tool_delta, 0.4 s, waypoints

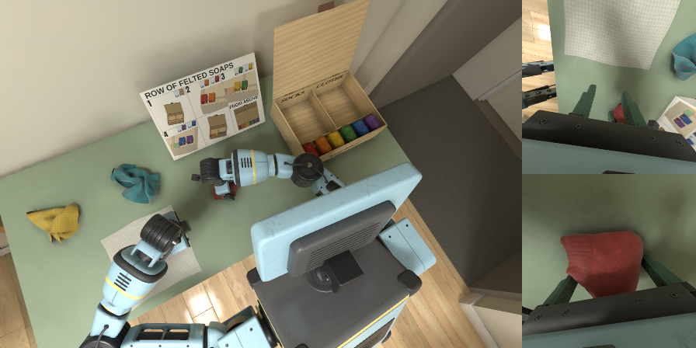R -24 1031 279, 26 96 6, -23 0 97, 110. L -162 882 78, 5 99 9, -46 -6 89, 46. Base. Camera 1868, 10 95 30, 99 -10 0

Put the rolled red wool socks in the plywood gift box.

R509503499 L500500500500500500500 B500500500
